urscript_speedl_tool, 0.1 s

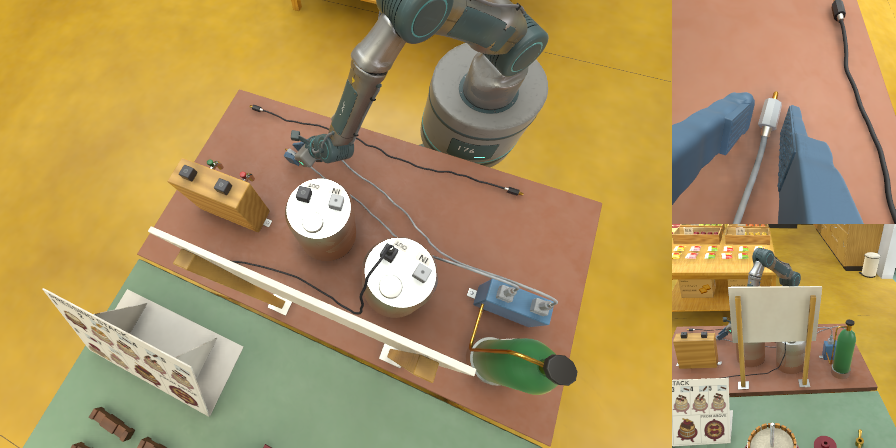R -210 942 599, -57 69 44, 61 0 79, 29. Base. Camera 980, -8 94 33, 100 9 0

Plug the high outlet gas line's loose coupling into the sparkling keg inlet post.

speedl(in_tool([-0.023, 0.001, 0.057, 0.00, 0.00, 0.00]), a=5)
rq_move(174)
set_base([0.000, 0.000, 0.00])
